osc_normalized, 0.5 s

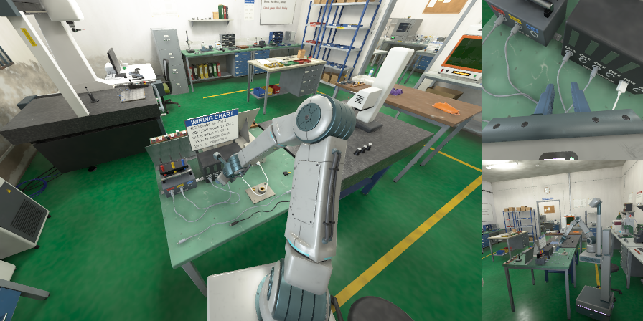R 568 141 127, 45 36 -82, 76 -64 13, 28. Base. Head -10 42. Camera 6 135 748, 73 -13 -67, -17 -98 0

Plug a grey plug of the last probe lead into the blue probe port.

[-0.571, 0.745, -0.138, -0.054, 0.072, 0.768, 0.50, 0.000, 0.000, 0.000, 0.000, 0.000]
